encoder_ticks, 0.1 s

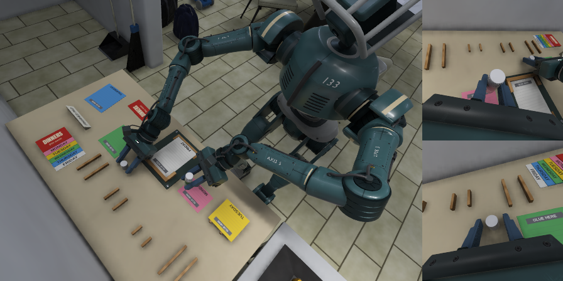R joints 70 33 -88 72 38 -39 -127, 697 -183 18, 75 12 -65, 17 -99 1, 45. L joints 101 20 -117 103 39 -56 -85, 569 16 105, 74 -18 -64, -23 -97 0, 22. Torso joints 339. Base. Camera 749 238 797, -40 -37 -84, -81 57 13
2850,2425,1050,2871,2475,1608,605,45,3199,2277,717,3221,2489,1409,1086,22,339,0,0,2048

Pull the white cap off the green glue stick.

2853,2427,1050,2874,2478,1604,603,71,3199,2278,717,3222,2489,1409,1086,0,339,0,0,2048
